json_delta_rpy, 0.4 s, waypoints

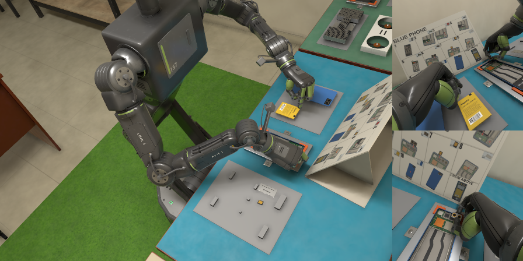R 504 -18 31, 1 40 -91, 100 -1 0, 4, tips 18 33 107, 19 59 108, 6 45 64, -10 42 57, -22 41 52. L 439 168 62, 27 -40 -87, -91 19 -37, 0, tips 21 -44 80, 18 -48 125, 6 -44 74, -10 -40 66, -22 -39 59. Base. Camera 750 -620 1010, -47 43 -77, 81 56 -18

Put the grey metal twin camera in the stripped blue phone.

{"right": {"position": {"x": 0.6, "y": 2.4, "z": -1.3}, "rotation": {"roll": 0.4, "pitch": 0.0, "yaw": 0.5}, "grip": 0.00, "thumb": {"thumb_x": -0.1, "thumb_y": 3.2, "thumb_z": -1.7}, "index": {"index_x": 0.6, "index_y": -4.3, "index_z": -2.0}, "middle": {"middle_x": 0.0, "middle_y": 0.0, "middle_z": -0.1}, "ring": {"ring_x": -0.1, "ring_y": 0.2, "ring_z": -0.3}, "little": {"little_x": 0.4, "little_y": -0.4, "little_z": 0.3}}, "left": {"position": {"x": -0.5, "y": -0.3, "z": 0.4}, "rotation": {"roll": 0.1, "pitch": 0.0, "yaw": 0.1}, "thumb": {"thumb_x": 0.0, "thumb_y": -0.1, "thumb_z": -0.1}, "index": {"index_x": -0.2, "index_y": -0.1, "index_z": -0.4}, "middle": {"middle_x": 0.0, "middle_y": 0.3, "middle_z": 0.0}, "ring": {"ring_x": -0.1, "ring_y": 0.2, "ring_z": 0.5}, "little": {"little_x": -0.1, "little_y": 0.1, "little_z": 0.7}}, "base": {"forward": 0.0, "left": -0.1, "turn_left": 0.0}}
